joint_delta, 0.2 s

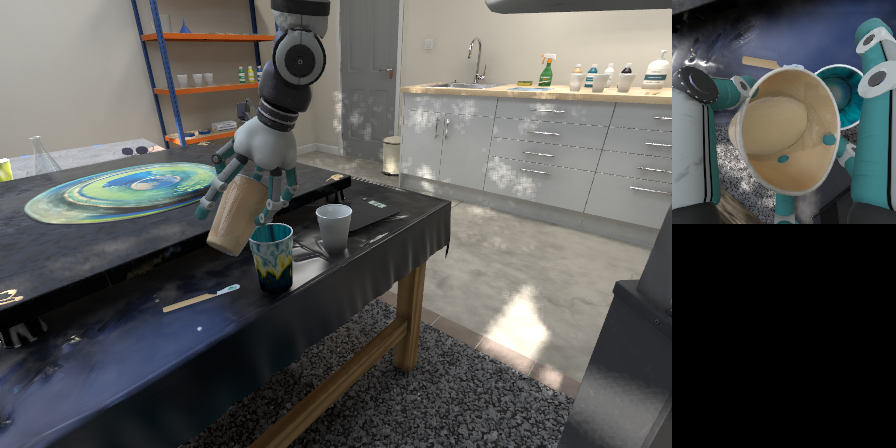R joints 56 53 113 116 18 27, 416 -404 215, 43 -15 -89, -85 26 -45, 80, tips 0 -48 146, 89 -29 145, 28 39 146, -27 40 146, -89 -29 145. Torso joints 890. Camera 271 168 433, -1 -90 -43, -100 2 -3

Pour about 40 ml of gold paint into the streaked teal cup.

R526482499417502585485t500525493i500500500m487481494r513480494l500500500
